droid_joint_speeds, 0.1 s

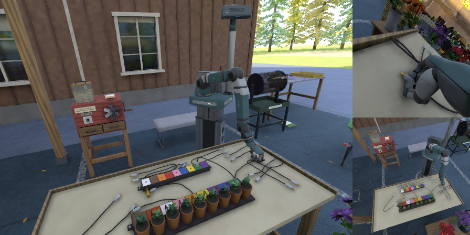R joints -64 68 102 -28 4, 283 499 -2, -3 3 -100, 49 87 2, 3, tips 17 33 106, 18 59 108, 6 44 74. Torso joints 792. Base. Camera 1363 613 712, -76 -53 -37, -55 83 -5

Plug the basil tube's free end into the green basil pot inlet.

[0.00, 0.00, 0.00, 0.00, 0.00, 0.99, 0.000, 0.030, -0.010, 0.001, -0.018, -0.011, 0.000, 0.000, -0.010, 0.000, 0.000, 0.000, 0.00]
